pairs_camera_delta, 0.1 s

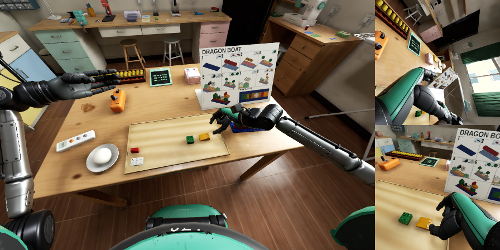R 113 8 545, -51 59 63, -13 -77 62, 25, tips 15 19 124, 15 75 126, 6 44 74, -10 41 64, -22 40 59. L -255 -148 379, 99 -10 -8, -2 51 -86, 96, tips 15 12 123, 21 -106 124, 4 -106 125, -13 -107 122, -28 -104 102. Base. Head -2 44. Camera 512, 0 -61 -79

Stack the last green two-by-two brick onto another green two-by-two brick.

R: position x=-44 y=+17 z=-5 rotation rx=+1.0 ry=+1.5 rz=-3.0 grip=-1 thumb thumb_x=+0 thumb_y=+0 thumb_z=+0 index index_x=+0 index_y=+0 index_z=+0 middle middle_x=+0 middle_y=+0 middle_z=+0 ring ring_x=+0 ring_y=+0 ring_z=+1 little little_x=+1 little_y=+0 little_z=+1 | L: position x=+0 y=+0 z=+0
